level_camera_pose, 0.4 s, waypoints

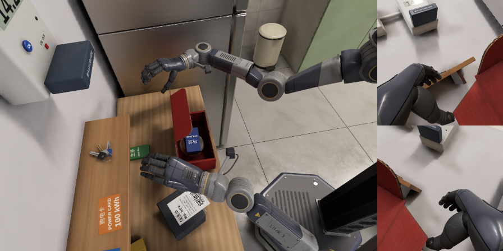R -164 568 593, -65 58 -49, -54 -81 -25, 78, tips 15 0 124, 21 93 125, 4 94 125, -13 94 121, -28 95 107. L -122 568 260, -75 58 32, 58 80 -11, 78, tips 15 0 124, 21 -94 126, 4 -93 125, -13 -94 121, -28 -95 107. Base. Camera 768, -5 81 58, 100 7 0
R459642398435558451446419475078t500500500i500500500m500500500r500500500l500500500 L469642315425558532558580489078t500500500i500500500m500500500r500500500l500500500 B500500500

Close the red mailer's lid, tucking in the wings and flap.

R468642395431555453454416471078m500501500 L478642320421554528552584484078
